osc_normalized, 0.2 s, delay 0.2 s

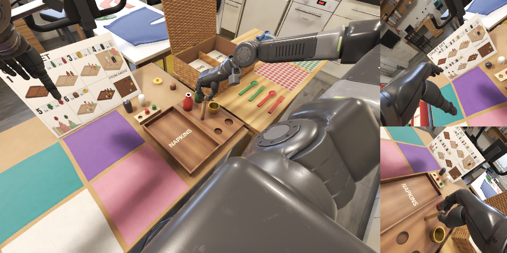R 343 -452 162, 0 -1 -100, 90 43 0, 4, tips 15 37 124, 24 57 125, 6 55 124, -10 41 62, -21 40 56. L 532 -53 344, -1 0 -100, -100 0 1, 96, tips 15 12 123, 21 -106 124, 4 -106 125, -13 -107 122, -28 -104 102. Base. Head -46 52. Camera 65 -58 610, 40 -44 -80, -72 -70 3

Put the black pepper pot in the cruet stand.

[0.000, 0.000, 0.000, 0.000, 0.000, 0.000, 0.54, -0.001, -0.041, 0.000, 0.001, 0.038, -0.001, 0.000, 0.046, 0.006, 0.000, -0.001, 0.013, 0.003, -0.001, 0.010, 0.000, 0.000, 0.000, 0.000, 0.000, 0.000, -1.00, 0.000, 0.000, 0.000, 0.000, 0.000, 0.000, 0.000, 0.000, 0.000, 0.000, 0.000, 0.000, 0.000, 0.000, 0.000, 0.000, 0.000, 0.000, 0.000, 0.000]
